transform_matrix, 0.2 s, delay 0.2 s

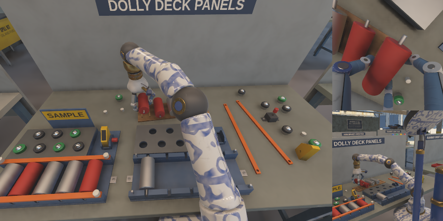R 592 239 931, 0 -5 -100, -10 99 -5, 61, tips 0 -37 147, 33 21 147, -33 22 147. Base. Camera 23 147 1417, 73 -3 -69, -5 -100 0
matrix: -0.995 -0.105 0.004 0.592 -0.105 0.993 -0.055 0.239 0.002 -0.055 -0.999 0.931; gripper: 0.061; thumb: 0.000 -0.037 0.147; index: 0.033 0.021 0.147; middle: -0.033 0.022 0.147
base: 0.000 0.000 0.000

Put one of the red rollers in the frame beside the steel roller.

matrix: -0.997 -0.080 0.000 0.506 -0.080 0.997 -0.010 0.213 0.001 -0.010 -1.000 0.947; gripper: 0.046; thumb: 0.000 -0.021 0.142; index: 0.028 0.011 0.145; middle: -0.029 0.011 0.145
